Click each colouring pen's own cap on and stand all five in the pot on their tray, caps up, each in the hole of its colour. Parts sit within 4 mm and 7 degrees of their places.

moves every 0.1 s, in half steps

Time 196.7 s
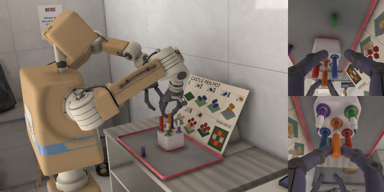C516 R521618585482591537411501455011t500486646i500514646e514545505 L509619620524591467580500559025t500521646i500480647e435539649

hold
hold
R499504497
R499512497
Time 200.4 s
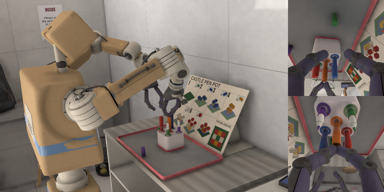C516 R521617585482591537411500455000t500494646i500506646e514545506 L509619620524591467580500559025t500521646i500480647e435539649

R497526496t500512494i500484492
R498530495i500483492
R498532495t500514493i500483492
R498532495t500516492i500482492
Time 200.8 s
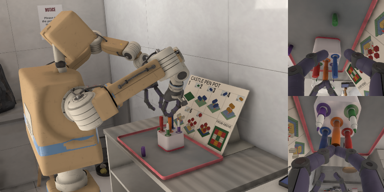C516 R521618585482591538411501455000t500492646i500504644e515546505 L508619619524591467580500559025t500521646i500480647e436539649

R498530495i500482492
R498520495t500518492i500481491
R495506496t500518491i500480490
R495496496t500519490i500478489
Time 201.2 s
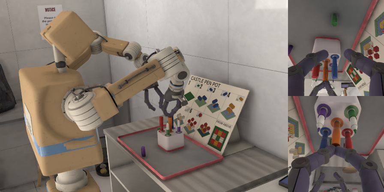C516 R522618585482591538411500455000t500493646i500504644e514546506 L509619620524591467580500559025t500521646i500480647e436539649

R495486497t500519490i500477488
R495486497t500519490i500475486
Rt500519489i500473484
Rt500520489i500472483
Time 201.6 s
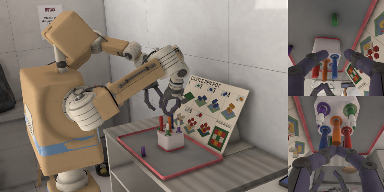C516 R521616585481591537411500455000t500495645i500505646e514544506 L509619620524591467580500559025t500521646i500480647e435539649

Rt500521488i500471482
Ri500470481
hold
Rt500513492i500480488
Rt500495498i500501497
Rt500482500i500517501
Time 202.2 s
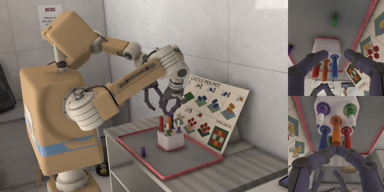C516 R521616585481591537411500455000t500493645i500505645e514544506 L509619620524591467580500559025t500521646i500480647e435539649

Rt500482501i500519502
hold
Rt500495501
Rt500499500i500503500
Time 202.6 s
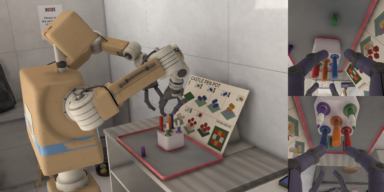C516 R521616585481591537411500455030t500476646i500522647e514544506 L509619620524591467580500559025t500521646i500480647e435539649

R497500496
R499510497
R499522497t500501500i500499500
R497526496
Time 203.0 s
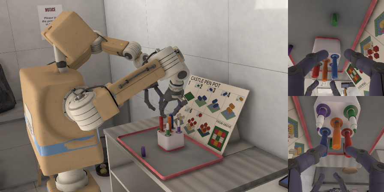C516 R521619585481591537411500455030t500476646i500523647e514546506 L509619620524591467580500559025t500521646i500480647e435539649

R498522495
R500512496
R499504497
hold
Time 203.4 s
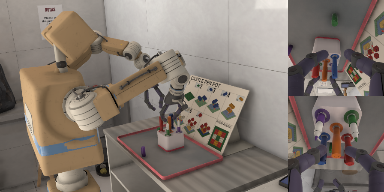C516 R522622585481591537411500455029t500477646i500522647e515548506 L509619620524591467580500559025t500521646i500480647e435539649

hold
Rt500505500i500495500
hold
Rt500505500i500495500
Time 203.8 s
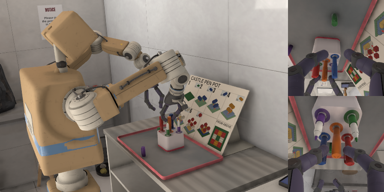C516 R521622585481591537411500455021t500481646i500519647e515548506 L509619620524591467580500559025t500521646i500480647e435539649

Rt500505500i500495500
Rt500505500i500495500
Rt500505500i500495500
Rt500501500i500499500
Rt500503499i500494498
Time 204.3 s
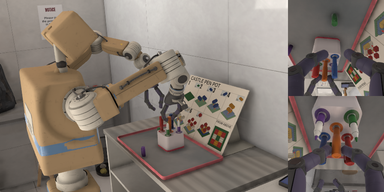C516 R521622585481591537411500455014t500485646i500516647e515548506 L509619620524591467580500559025t500521646i500480647e435539649

Rt500506497i500489495
Rt500508496i500486494
R497496496
R497490496t500509496
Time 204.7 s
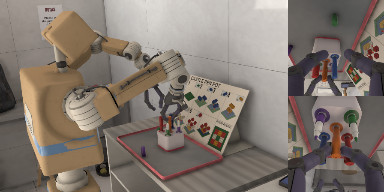C516 R521622585481591537411500455011t500486645i500514646e515548506 L509619620524591467580500559025t500521646i500480647e435539649

R499486497t500509497
R498488499
R496494498
hold
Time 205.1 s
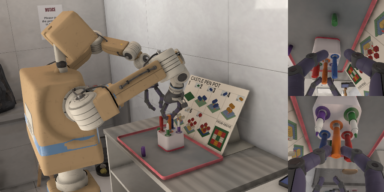C516 R521620585481591537411500455011t500486646i500514646e515547506 L509619620524591467580500559025t500521646i500480647e435539649

hold
R500504496
R499512497
hold
hold
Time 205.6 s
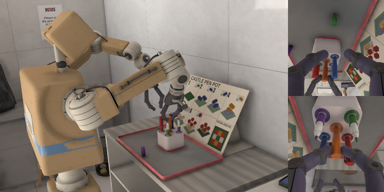C516 R522622585481591537411500455011t500486646i500514646e515548506 L509619620524591467580500559025t500521646i500480647e435539649

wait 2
R497498496t500506498i500490497
Rt500502499i500497499
Rt500499500i500501500
Rt500497500i500503500
Rt500495500i500505500
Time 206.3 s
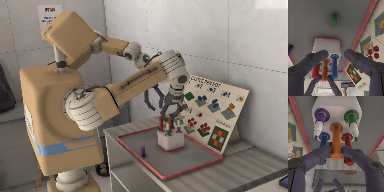C516 R521622585481591537411500455015t500484646i500516647e515548506 L509619620524591467580500559025t500521646i500480647e435539649

Rt500492500i500508500
Rt500494500i500506500
hold
R499494497i500501500
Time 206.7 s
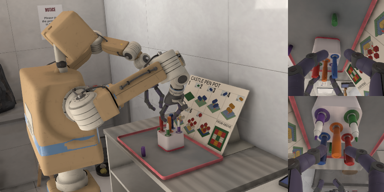C516 R521622585481591537411500455028t500477646i500522647e515548506 L509619620524591467580500559025t500521646i500480647e435539649

R497478496
R493462492
R469456476
R444462459e506470456
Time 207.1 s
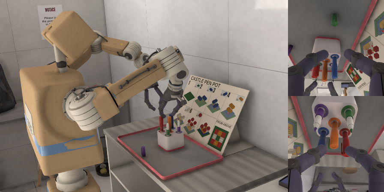C516 R520617584482591537411500455029t500477646i500523647e515544503 L509619620524591467580500559025t500521646i500480647e435539649

R425486448
R419512443
R421532443
R425546448
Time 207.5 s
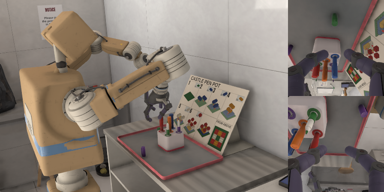C516 R503617572482591537410501456029t500477646i500523647e519543491 L509619619524591467580500559025t500521646i500480647e435539649

R432558453
R443562461
R463556475
R485542490e505522507
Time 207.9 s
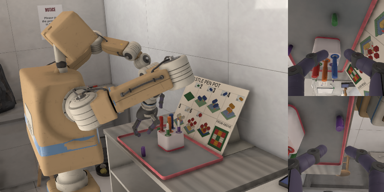C516 R491630564482591537410500455029t500477646i500523647e522551489 L509619619524591467580500559025t500521646i500480647e435539649

R495524496
R499506497
hold
hold
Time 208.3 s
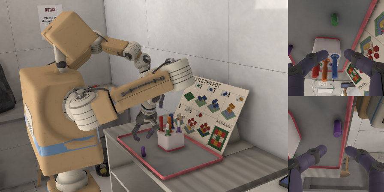C516 R491634564481591537411500455029t500477646i500523647e522552490 L509619619524591467580500559025t500521646i500480647e435539649

R498516499
R496536500
R495548502
R495552502
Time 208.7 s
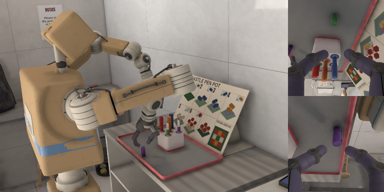C516 R490642564481591537411500455029t500477646i500523647e523557491 L509619620524591467580500559025t500521646i500480647e435539649

R496538500
R498520499
R499508497
hold
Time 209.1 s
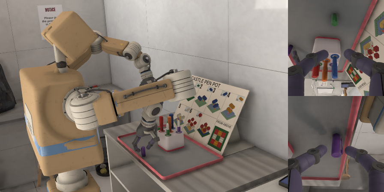C516 R490647565481591537411500455029t500477646i500523647e523561493 L509619619524591467580500559025t500521646i500480647e435539649

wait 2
Rt500505500i500495500
hold
Rt500505500i500495500
Rt500505500i500495500
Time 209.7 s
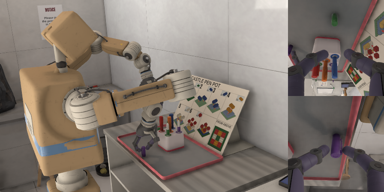C516 R490647565481591537411500455020t500482646i500518647e523561493 L509619620524591467580500559025t500521646i500480647e435539649

Rt500505500i500495500
Rt500502500i500498500
Rt500502499i500495498
Rt500505498i500489496
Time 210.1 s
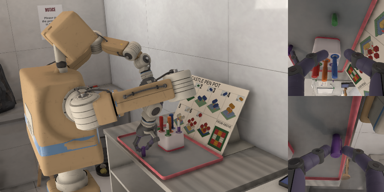C516 R490647565481591537411500455017t500484646i500517647e523561493 L509619619524591467580500559025t500521646i500480647e435539649

Rt500508496i500486494
hold
Rt500509496i500487495
Rt500509497
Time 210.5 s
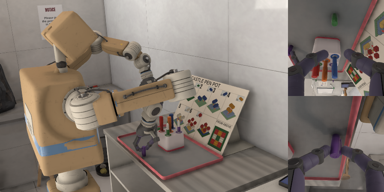C516 R490647565481591537411500455014t500484645i500515646e523561493 L509619619524591467580500559025t500521646i500480647e435539649

R498486499
R498468499
R504448500
R515430505501500498500
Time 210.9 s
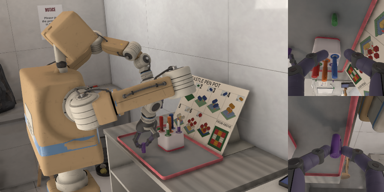C516 R490643565481591537411500455014t500484646i500515646e523557492 L509619619524591467580500559025t500521646i500480647e435539649

R528418511502500496500
R537414516503500495500e486442488
R545414518504500493500
R552418521504500493500
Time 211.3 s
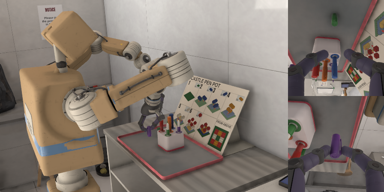C516 R499623568485591539411505455014t500484646i500515646e520546489 L509619620524591467580500559025t500521646i500480647e435539649

R557424524504500493500
R565430527504500491500
R570440530505500489500
R574454530505500489500
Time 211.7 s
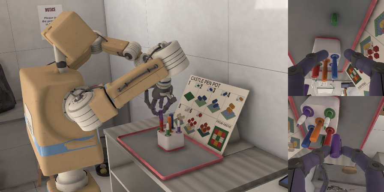C516 R511610573490591541411510455014t500484646i500515646e517539490 L509619619524591467580500559025t500521646i500480647e435539649

R576474531505500489500
R574502530506500487500
R554524522
R527530509504502495500
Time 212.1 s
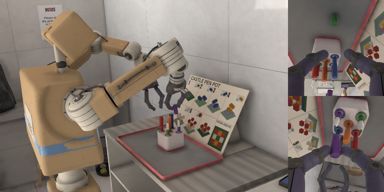C516 R529608581496590544412518455014t500484646i500515646e516540495 L509619620524591467580500559025t500521646i500480647e435539649

R506524501
hold
hold
R496498498
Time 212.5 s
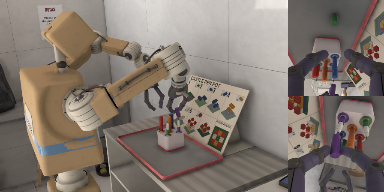C516 R530611581497589546412520456014t500484646i500515646e517542495 L509619619524591467580500559025t500521646i500480647e435539649

hold
hold
R494510495503500495500
R490522493504500491500
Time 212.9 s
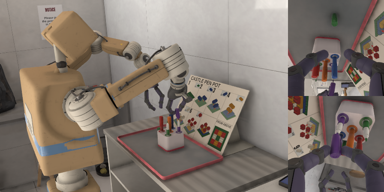C516 R529613581500589546413522457014t500484646i500515646e517542494 L509619620524591467580500559025t500521646i500480647e435539649

R490522493504500493500
R494516495
R496510498
R496504498
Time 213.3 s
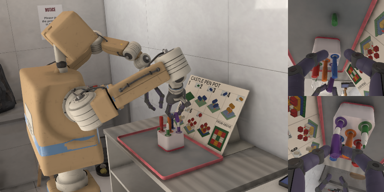C516 R528617581501588547413525457014t500484646i500515646e519545493 L509619620524591467580500559025t500521646i500480647e435539649

R503500499
R506500501
R507500504501500503500
R507498504499500506500
